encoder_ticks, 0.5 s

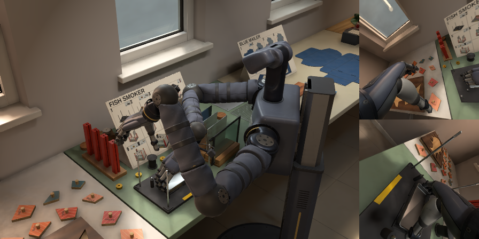R joints 84 -3 -90 106 51 -76 49, 385 186 29, 16 -12 -98, 50 87 -3, 96, tips 14 -25 117, 21 112 120, 4 111 124, -13 110 121, -29 104 102. L joints 104 72 -51 103 93 -105 22, 438 379 332, 0 0 -100, -99 17 0, 96, tips 15 12 123, 21 -106 124, 4 -106 125, -13 -107 122, -28 -104 102. Torso joints 569. Base. Camera 44 1352 1062, 22 -82 -53, -97 -25 -1
3009,2009,1022,3251,2625,1178,2601,96,14,-25,117,21,112,120,4,111,124,-13,110,121,-29,104,102,3231,2873,1463,3223,3101,852,2295,96,15,12,123,21,-106,124,4,-106,125,-13,-107,122,-28,-104,102,569,0,0,2048

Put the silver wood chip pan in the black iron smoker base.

3010,2009,1023,3249,2626,1179,2601,96,14,-18,119,21,104,123,5,101,125,-11,99,123,-29,104,103,3230,2874,1463,3221,3102,853,2293,96,15,12,123,21,-106,124,4,-106,125,-13,-107,122,-28,-104,102,569,0,0,2048
